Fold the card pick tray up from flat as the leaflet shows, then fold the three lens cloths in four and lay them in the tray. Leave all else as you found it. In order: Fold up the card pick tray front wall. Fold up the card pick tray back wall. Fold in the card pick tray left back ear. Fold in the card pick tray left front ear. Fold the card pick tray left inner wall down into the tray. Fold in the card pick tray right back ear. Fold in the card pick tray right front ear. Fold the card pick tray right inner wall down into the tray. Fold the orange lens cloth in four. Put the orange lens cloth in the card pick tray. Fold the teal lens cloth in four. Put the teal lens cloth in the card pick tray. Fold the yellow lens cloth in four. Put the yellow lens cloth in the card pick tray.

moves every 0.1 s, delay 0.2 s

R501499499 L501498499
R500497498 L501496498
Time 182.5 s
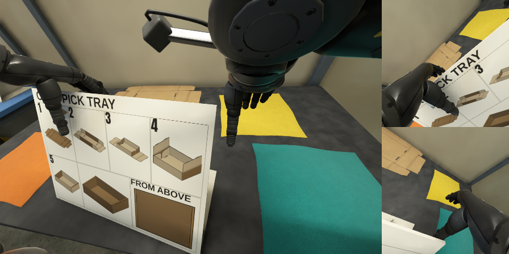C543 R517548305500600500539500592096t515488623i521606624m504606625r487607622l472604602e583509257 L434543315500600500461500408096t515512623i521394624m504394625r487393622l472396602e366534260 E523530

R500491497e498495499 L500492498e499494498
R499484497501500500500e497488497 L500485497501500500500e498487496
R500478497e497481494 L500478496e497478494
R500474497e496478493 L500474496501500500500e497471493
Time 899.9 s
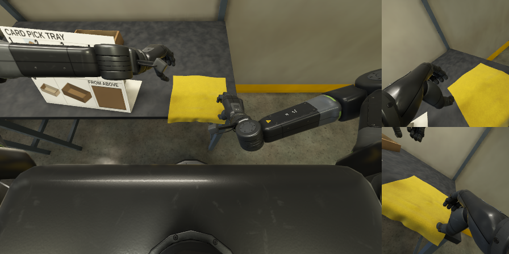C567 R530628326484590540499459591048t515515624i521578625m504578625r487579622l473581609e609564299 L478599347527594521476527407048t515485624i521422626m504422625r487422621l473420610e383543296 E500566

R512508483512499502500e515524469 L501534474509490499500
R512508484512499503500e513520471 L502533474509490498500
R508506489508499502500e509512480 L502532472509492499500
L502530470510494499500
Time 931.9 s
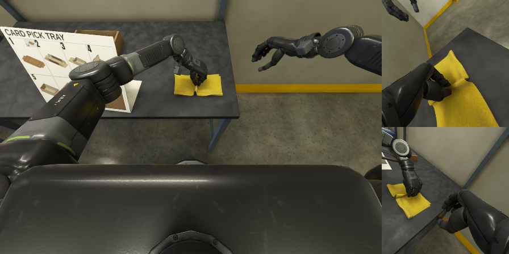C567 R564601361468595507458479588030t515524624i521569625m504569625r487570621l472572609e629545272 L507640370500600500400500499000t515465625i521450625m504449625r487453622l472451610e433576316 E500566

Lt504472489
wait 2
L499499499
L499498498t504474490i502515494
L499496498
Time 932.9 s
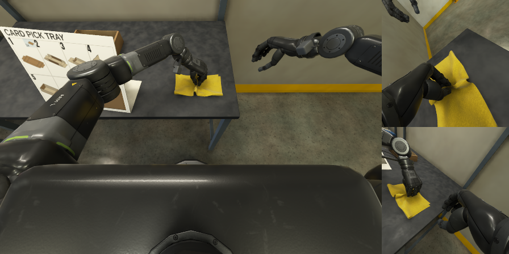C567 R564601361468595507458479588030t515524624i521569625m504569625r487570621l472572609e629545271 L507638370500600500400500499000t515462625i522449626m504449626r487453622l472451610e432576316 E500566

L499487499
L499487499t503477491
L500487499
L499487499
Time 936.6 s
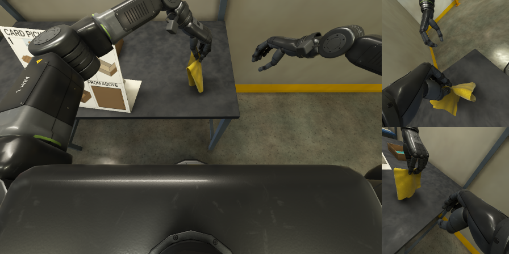C567 R564601361468595507458479588030t515524624i521569625m504569625r487570621l472572609e629545271 L507601370500600500400500500000t514461625i524450625m504448626r487453622l472451610e427558320 E500566

hold
hold
hold
hold
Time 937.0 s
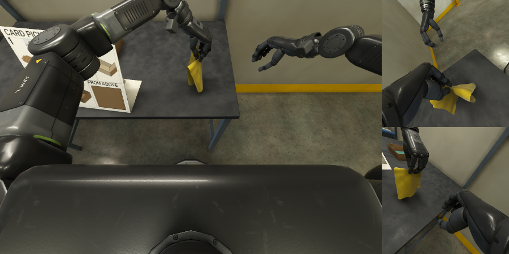C567 R564601361468595507458479588030t515524624i521569625m504569625r487570621l472572609e629545271 L507601370500600500400500499000t514461625i524450625m504448626r487453622l472451610e427558320 E500566

hold
hold
hold
hold
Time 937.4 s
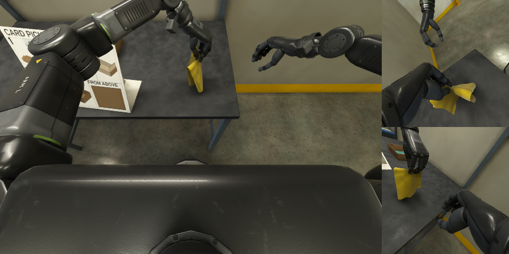C567 R564601361468595507458479588030t515524624i521569625m504569625r487570621l472572609e629545271 L507601370500600500400500499000t514461625i524450625m504448626r487453622l472451610e427558320 E500566

hold
hold
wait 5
R495486494500499500500 L494485498
R492473489501498500500 L490472498500501500500
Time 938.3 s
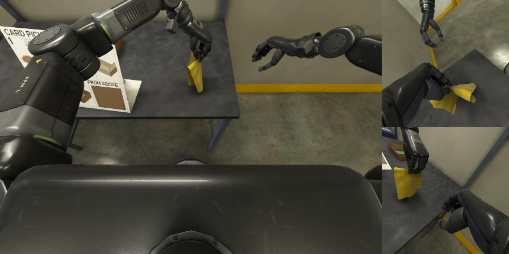C567 R564601361468595507458479588030t515524624i521569625m504569625r487570621l472572609e629545271 L507601370500600500400500499000t514461625i524450625m504448626r487453622l472451610e427558320 E500566

R490463486502498501500 L486463498e491479500
R489463485501498501500 L486463497500502500500
R490463485501498501500 L485463498
R490464486501497500500 L486464498
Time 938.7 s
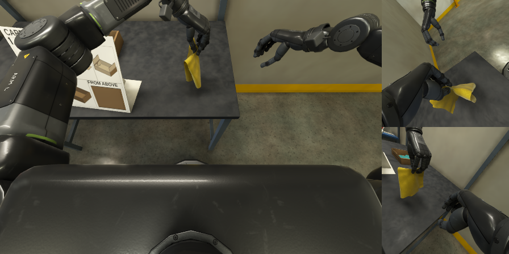C567 R562591357467594508457478587030t515524624i521569625m504569625r487570621l472572609e630543268 L503591370500600500400500500000t514461625i524450625m504448626r487453622l472451610e424554320 E500566

R490465486501497500500 L485464499499501500500
R489464486501498501500 L485463498
R489464486501498501500 L484463499500501500500
R490464486501498501500e500491496 L485464498
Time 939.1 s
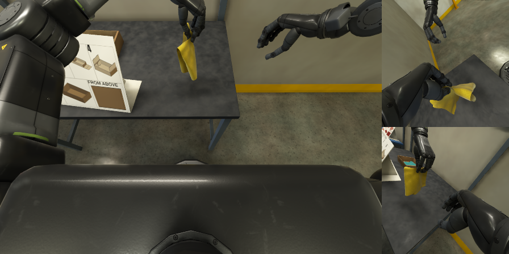C567 R558578352467594508454477586030t515524624i521569625m504569625r487570621l472572609e631541265 L498578369500600500400500502000t514461625i524450625m504448626r487453622l472451610e422547319 E500566

R490464486501498501500 L488470498500501500500
R490467486501498500500 L491476499
R493478490501498500500 L495487499
hold
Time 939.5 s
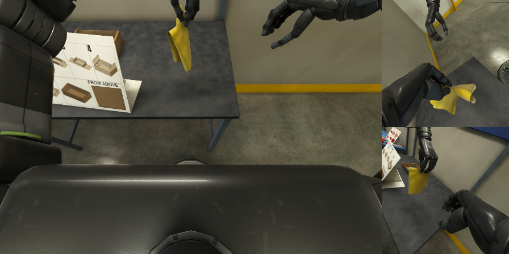C567 R555564347465593508452475584030t515524624i521569625m504569625r487570621l472572609e632539263 L493565369500600500400500503000t514461625i524450625m504448626r487453622l472451610e420541319 E500566

R499497499 L499499499
hold
hold
hold
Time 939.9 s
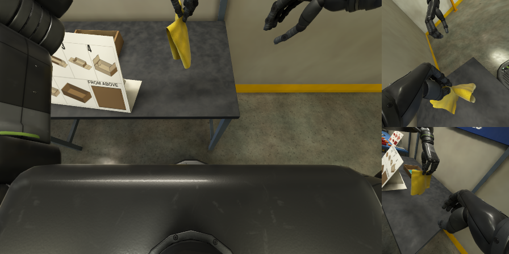C567 R554561346465593508451474583030t515524624i521569625m504569625r487570621l472572609e632538263 L493563369500600500400500503000t514461625i524451625m504448626r487453622l472451610e420539319 E500566

hold
R498499499
hold
R498499499
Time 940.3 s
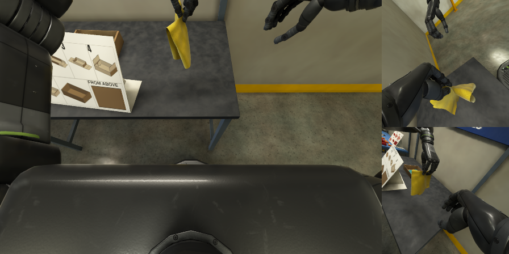C567 R554561346465593509451474583030t515524624i521569625m504569625r487570621l472572609e632538263 L493563369500600500400500503000t514461625i524450625m504448626r487453622l472451610e420539319 E500566

hold
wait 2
B501502500
B503507500
B507514500
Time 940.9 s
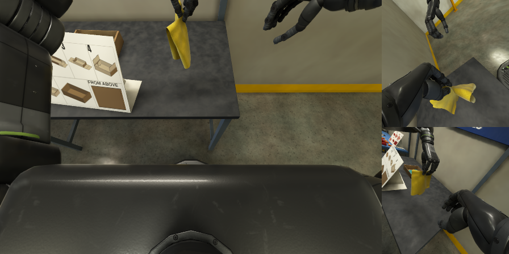C567 R553561346465593508451474583030t515524624i521569625m504569625r487570621l472572609e632538263 L493563369500600500400500503000t514461625i524450625m504448626r487453622l472451610e420539319 E500566

R496498500 B511522500
B514529500
B517536501
B521542501
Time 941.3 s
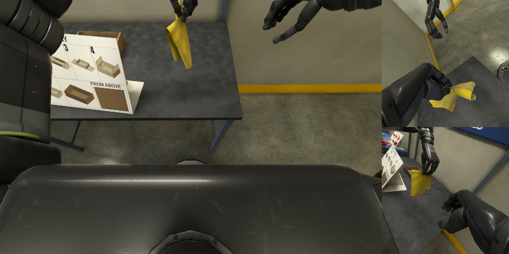C567 R553561346465593509451474583030t515524624i521569625m504569625r487570621l472572609e630537264 L492563369500600500400500503000t514461625i524450625m504448626r487453622l472451610e418539319 E500566

B523547500
B525552500
B527556500
B530560501
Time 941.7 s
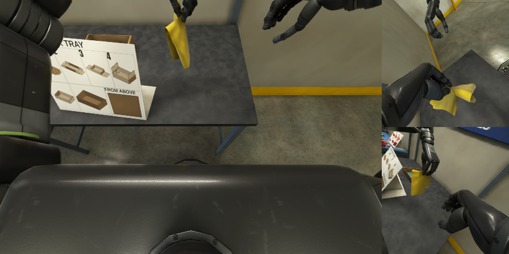C567 R553560346465593509451474583030t515524624i521569625m504569625r487570621l472572609e631537264 L492563369500600500400500503000t514461625i524451625m504448626r487453622l472451610e419539319 E500566

B531563501
B531565501
B532566500
B533566500
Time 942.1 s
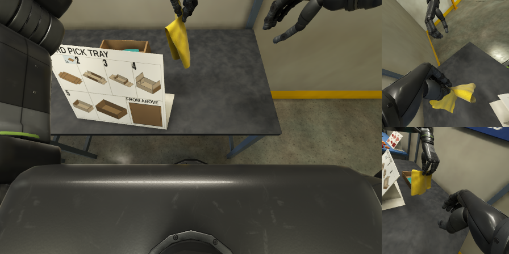C567 R553560346465593509451474583030t515524624i521569625m504569625r487570621l472572609e631537264 L492563369500600500400500503000t514461625i524451625m504448626r487453622l472451610e420539319 E500566

B533566500
B531565501
B530563501
B529560501
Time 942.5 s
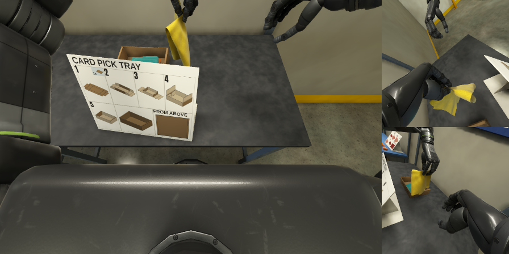C567 R554560346465593509451474583030t515524624i521569625m504569625r487570621l472572609e632538263 L493563369500600500400500503000t513461625i524451625m504448626r487453622l472451610e420539319 E500566

B527555500
B525551500
B523546500
B520540501
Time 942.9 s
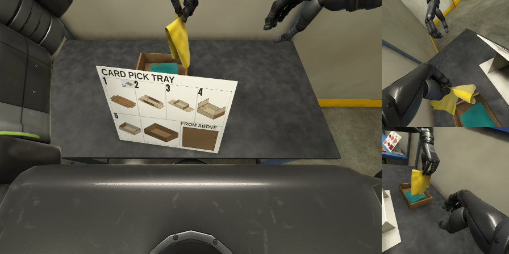C567 R554560346465593508451474583030t515524624i521569625m504569625r487570621l472572609e633538263 L493563369500600500400500503000t513461625i524451625m504448626r487453622l472451610e421539318 E500566

B517534501
B514528500
B510521500
B506514500
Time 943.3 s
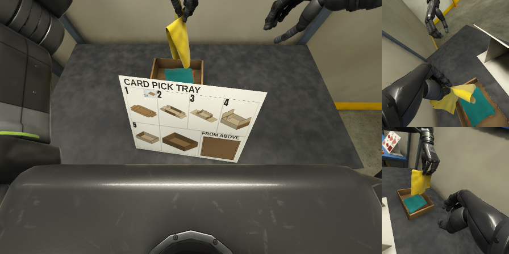C567 R554560346465593508451474583030t515524624i521569625m504569625r487570621l472572609e632538263 L493563369500600500400500503000t513461625i524451625m504448626r487453622l472451610e421539318 E500566

hold
hold
hold
hold
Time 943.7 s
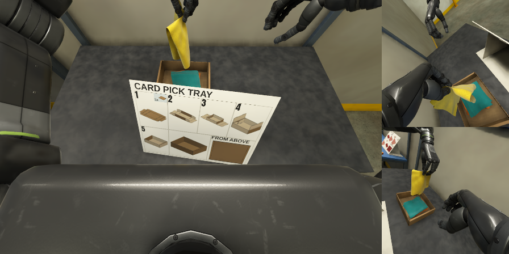C567 R554560345465593508451474583030t515524624i521569625m504569625r487570621l472572609e633538262 L493563369501600500400501503000t514461625i524451625m504448626r487453622l472451610e421539318 E500566

hold
hold
hold
hold
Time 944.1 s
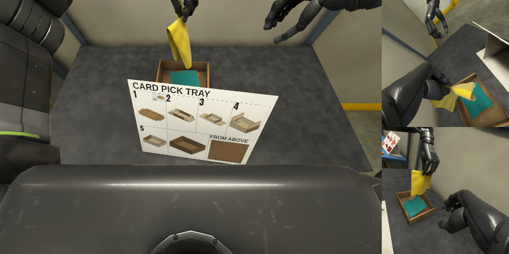C567 R553561346465593509451474583030t515524624i521569625m504569625r487570621l472572609e631538263 L493563369500600500400500503000t514461625i524451625m504448626r487453622l472451610e420539319 E500566

hold
hold
hold
Le500496500
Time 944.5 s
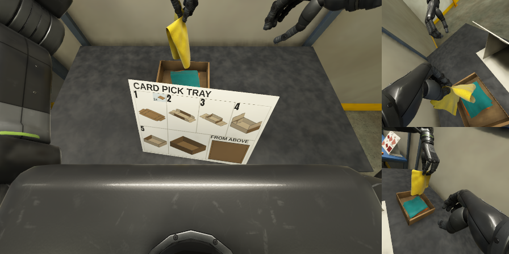C567 R554560346465593508451474583030t515524624i521569625m504569625r487570621l472572609e632538263 L493563369500600500400500503000t514461625i524451625m504448626r487453622l472451610e420539319 E500566

Le497488498
Re500500500 Le496480496
Le496476495
Le498476495
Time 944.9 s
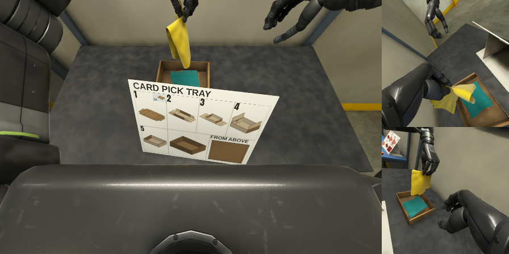C567 R553560346465593508451474583030t515524624i521569625m504569625r487570621l472572609e632538263 L493563369500600500400500503000t514461625i524451625m504448626r487453622l472451610e420538318 E500566

Le499475494
Le501478495
Le502478494
Le503482495
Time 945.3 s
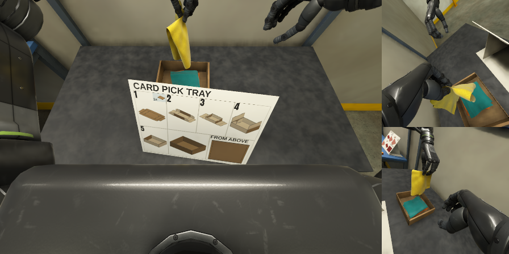C567 R554561346465593508451474583030t515524624i521569625m504569625r487570621l472572609e632538263 L493563369500600500400500503000t514461625i524451625m504448626r487453622l472451610e419528316 E500566

hold
hold
hold
hold
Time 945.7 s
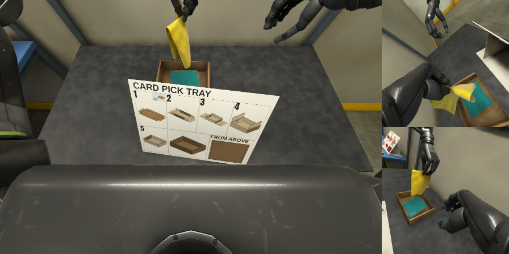C567 R554560346465593508451474583030t515524624i521569625m504569625r487570621l472572609e632537263 L493563369500600500400500503000t514461625i524451625m504448626r487453622l472451610e419521314 E500566

hold
L484508499500501500500
L470518498500502500500
R498499499 L464533499500502500500e473517495
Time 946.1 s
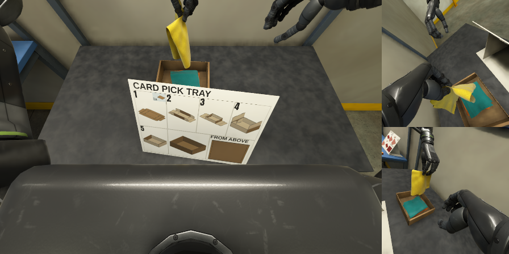C567 R553560346465593508451474583030t515524624i521569625m504569625r487570621l472572609e632537263 L493563369500600500400500503000t514461625i524451625m504448626r487453622l472451610e419521314 E500566

L470542499e478517496
L480542500
L489535499
L495529499
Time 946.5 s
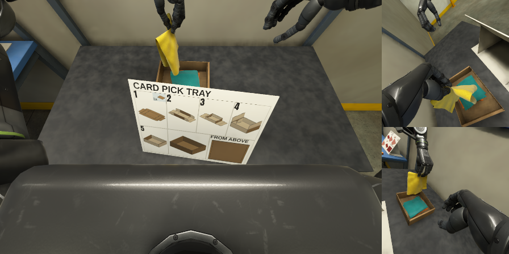C567 R553560346465593508451474583030t515524624i521569625m504569625r487570621l472572609e632537263 L482574369500600500400500505000t513461625i524451625m504448626r487453622l472451610e411527313 E500566

L495527499
L493527499501500502500
L490525500501500504500
L488523500501500505500e500504500
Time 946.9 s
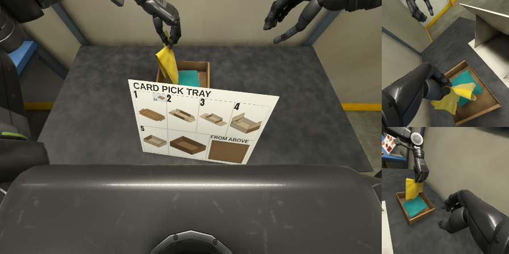C567 R554561346465593508451474583030t515524624i521569625m504569625r487570621l472572609e632538263 L479587369500600500400500506000t513461625i524451625m504448626r487453622l472451610e408533313 E500566

L488522500500500505500e501503501
L493519499500500505500
L500517499501500505500
L507518498501500505500
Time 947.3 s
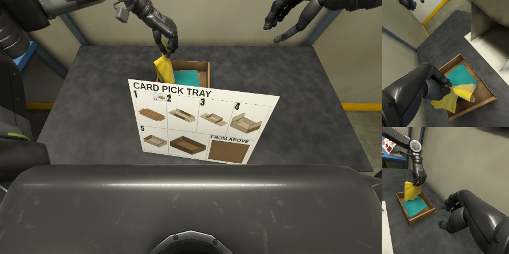C567 R554560346465593508451474583030t515524624i521569625m504569625r487570621l472572609e632537263 L475597370494600500400494506000t513461625i524451625m504448626r487453622l472451610e408536313 E500566

L511518498501500505500
L509512498
L504505499
hold
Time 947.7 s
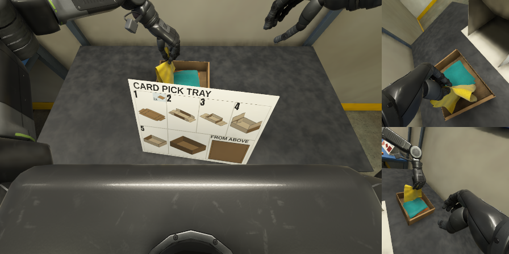C567 R554560346465593509451474583030t515524624i521569625m504569625r487570621l472572609e632537263 L476604369488599501401488506000t513461625i524451625m504448626r487453622l472451610e411538315 E500566

L499499499500500500500
hold
hold
hold
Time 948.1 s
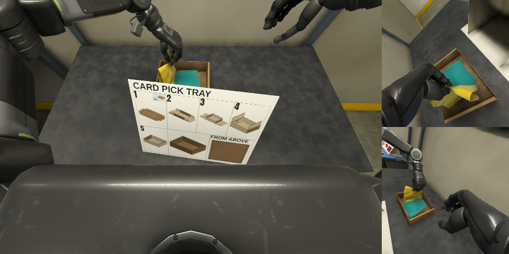C567 R553560346465593508451474583030t515524624i521569625m504569625r487570621l472572609e632537263 L478606369486599501401486505000t513461625i524451625m504448626r487453622l472451610e412538316 E500566

hold
hold
hold
hold
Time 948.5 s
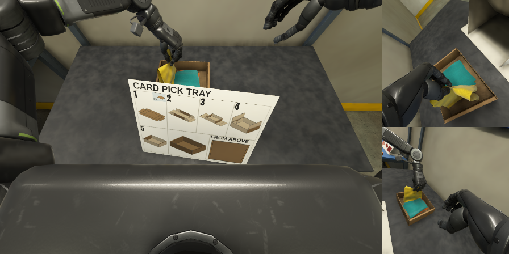C567 R553560346465593508451474583030t515524624i521569625m504569625r487570621l472572609e632537263 L478606370486599501401486505000t513461625i524451625m503448626r487453622l472451610e412538316 E500566

hold
L504503499500500501500
L509507498500500502500
L513511498500500503500
L514511498500500503500
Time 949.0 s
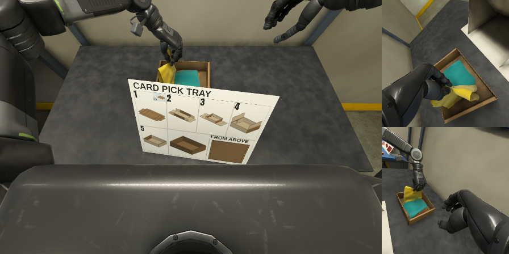C567 R553560346465593508451474583030t515524624i521569625m504569625r487570621l472572609e632537263 L478606370486599501401486505000t513461625i524451625m504448626r487453622l472451610e413538316 E500566

L514512498500500503500e517503506
L514513498500500502500e517501505
L513513498e515504505
L513514498
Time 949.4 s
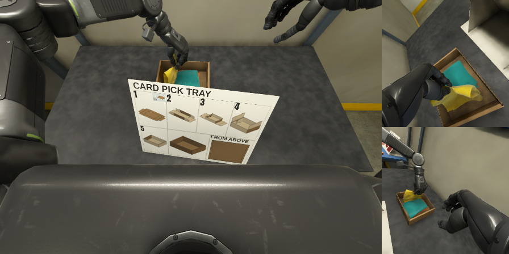C567 R554560346465593508451474583030t515524624i521569625m504569625r487570621l472572609e632537263 L483611369482598501402482506000t513461625i524451625m504448626r487453622l472451610e418540318 E500566

L514513498501500501500
L514512498501500502500
L515513498
L514513498
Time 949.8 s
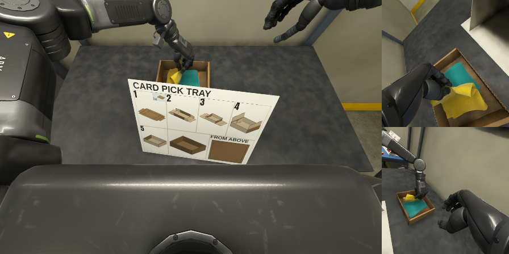C567 R553560346465593508451474583030t515524624i521569625m504569625r487570621l472572609e632537263 L489616369481598500402481505000t513461625i524451625m504448626r487453622l472451610e423542320 E500566

L509508498
L503502499
hold
hold
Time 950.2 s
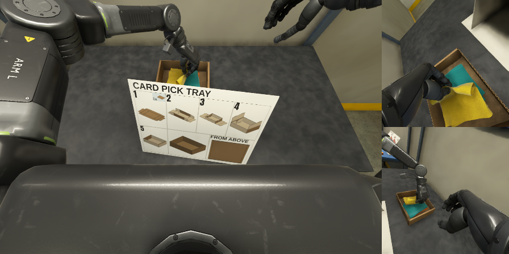C567 R553560346465593508451474583030t515524624i521569625m504569625r487570621l472572609e631537263 L494621368479598501402479505000t513461625i524451625m504448626r487453622l472451610e428544321 E500566

hold
L505504498500500501500
L510509497500500502500
L514512496500501503500
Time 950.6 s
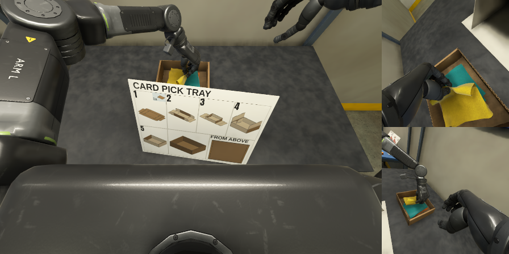C567 R553560346465593508451474583030t515524624i521569625m504569625r487570621l472572609e632537263 L494621369479598501402479505000t513461625i524451625m504448626r487453622l472451610e429545321 E500566

L514511496
L513509496501500502500
L511508497501500502500
L509507497501500503500e515500500
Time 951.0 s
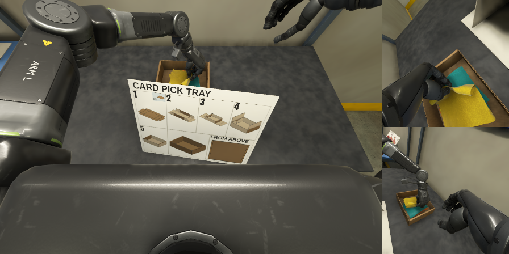C567 R553560346465593508451474583030t515524624i521569625m504569625r487570621l472572609e631537263 L499626367476597501403476506000t513461625i524451625m503448626r487453622l472451610e434547321 E500566

L508505497e515499501
L506503498e511500501
L504503498500500501500
hold
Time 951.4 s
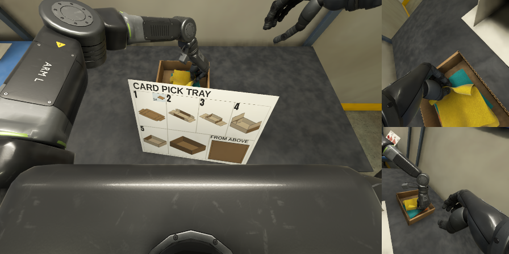C567 R553560346465593509451474583030t515524624i521569625m504569625r487570621l472572609e632537263 L503629367473596502404473506000t513461625i524451625m503448626r487453622l472451610e439548322 E500566

L500500499
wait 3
L499498500t504480492i496510496m501505497r500499500l500499500
L498497500500500499500t503487496i496505498m501503498r500497500l500497500
L498497500500499498500t502501499i497494499m500495499r500489501l499491500
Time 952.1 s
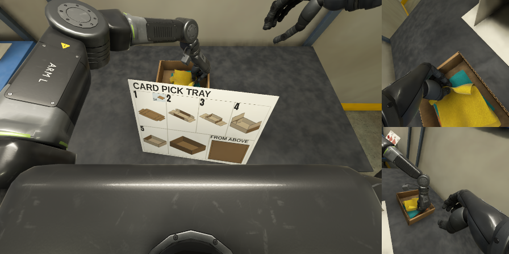C567 R553561346465593508451474583030t515524624i521569625m504569625r487570621l472572609e631537263 L504630367472596501404472506000t513461625i524451625m503448626r487453622l472451610e441548322 E500566

L497497499500499497500t502500500i499497500m500498500r500494500l501495500
L497496499500500497500t502506500i499489500m500493500r501492500l501493500
L497495499t502504500i499494499m500497500r500497500
L499493499500500498500t501508500i499491499m500492500r500492500l499491500
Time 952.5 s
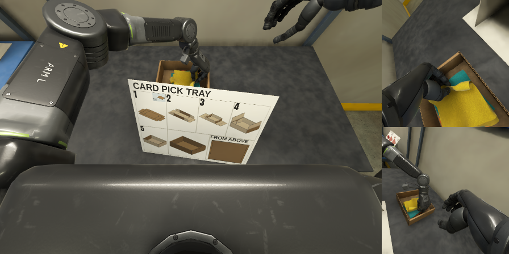C567 R553561346465593508451474583030t515524624i521569625m504569625r487570621l472572609e631537263 L504629367474597501404474505001t514461624i521446625m504445625r487445622l472444610e440548322 E500566

L500492499t500508500i500493500m500492500r500491500l500490500
L502490499l500493500
L503489498l500496500
L505486498
